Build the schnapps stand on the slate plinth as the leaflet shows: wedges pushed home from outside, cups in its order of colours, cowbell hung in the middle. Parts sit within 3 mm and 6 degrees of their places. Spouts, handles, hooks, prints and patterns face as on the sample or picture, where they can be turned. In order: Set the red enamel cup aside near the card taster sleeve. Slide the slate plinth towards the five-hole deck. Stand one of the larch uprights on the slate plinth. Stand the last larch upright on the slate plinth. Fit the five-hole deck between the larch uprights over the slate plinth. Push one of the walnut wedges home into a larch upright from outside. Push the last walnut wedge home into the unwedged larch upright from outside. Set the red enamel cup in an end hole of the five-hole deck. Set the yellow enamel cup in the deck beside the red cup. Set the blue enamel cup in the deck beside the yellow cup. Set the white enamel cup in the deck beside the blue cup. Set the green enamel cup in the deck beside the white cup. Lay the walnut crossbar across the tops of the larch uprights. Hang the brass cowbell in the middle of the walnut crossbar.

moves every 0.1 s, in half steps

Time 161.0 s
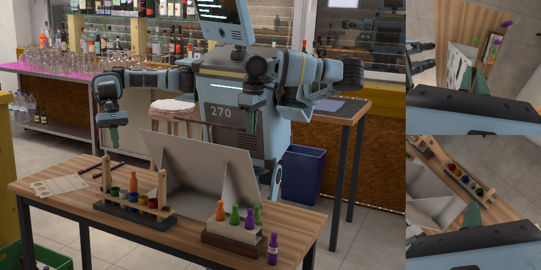C518 R422641650520587454408500460000e403595751 L541609596499600501448500415010e616563609

L505550399
L500576408
L496590417
L493604424
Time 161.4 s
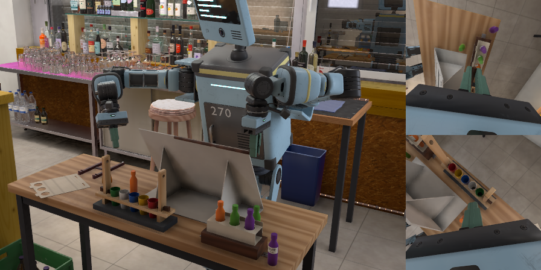C518 R422641650520587454408500460000e403595751 L542624576500600500447500415010e613571605

L490608432e469546481
L486608443e464542484
L481598456e463544485
L480572475e469534490
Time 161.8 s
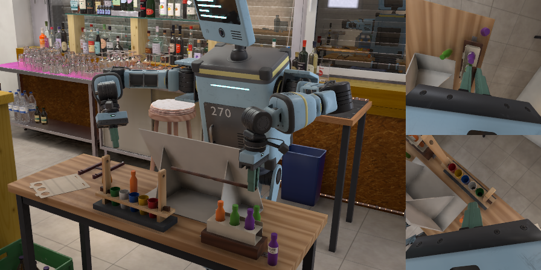C518 R422641649520587454408500460000e403595751 L539646563500600500447500415010e605581602

L481544493e478516496
L489518500e490506498
hold
hold
